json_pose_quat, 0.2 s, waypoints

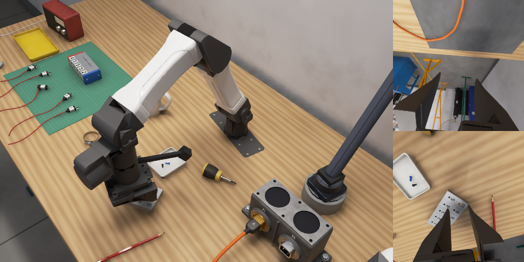R 376 -186 56, -3 -2 -100, 8 100 -2, 41. L 400 297 172, 49 0 -87, -1 100 0, 75. Camera 547 346 815, -34 -61 -71, -88 48 0
{"right": {"position": [0.376, -0.186, 0.056], "rotation": [0.017, -0.038, -0.999, 0.010], "gripper": 0.041}, "left": {"position": [0.400, 0.297, 0.172], "rotation": [0.253, -0.005, 0.967, 0.001], "gripper": 0.075}}

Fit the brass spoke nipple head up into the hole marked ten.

{"right": {"position": [0.371, -0.187, 0.088], "rotation": [0.010, -0.037, -0.999, 0.006], "gripper": 0.074}}
